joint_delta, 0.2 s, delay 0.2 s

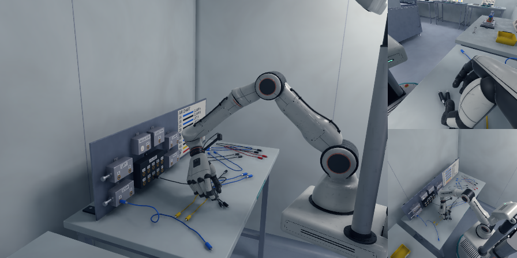R joints -11 41 91 -118 -104 107, 453 177 887, -45 -21 -87, -43 90 0, 21, tips 24 37 154, 24 96 156, 9 61 105, -14 57 93, -30 56 84. Torso joints 517. Base. Camera -178 1092 1471, 62 -74 -26, -77 -64 1

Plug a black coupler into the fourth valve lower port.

R506481572472561443499t500500500i500500500m500500500r500500500l500500500
